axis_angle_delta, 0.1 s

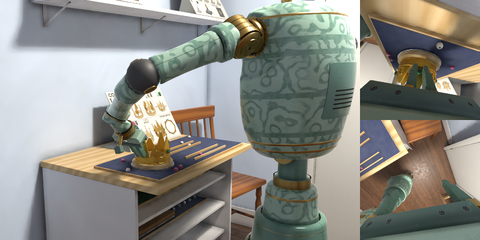R 351 -447 370, 0 0 -100, 0 -100 0, 110. L 436 326 79, 20 -61 -76, 95 31 0, 14. Base. Camera -686 1143 438, 73 -66 -17, -67 -74 0

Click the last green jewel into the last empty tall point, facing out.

right position: 0.0 0.0 0.0
left position: 0.1 -0.1 0.1; rotation: 0.22 0.51 -0.83 0.1; gripper: 0.0
base: 0.0 0.0 0.0
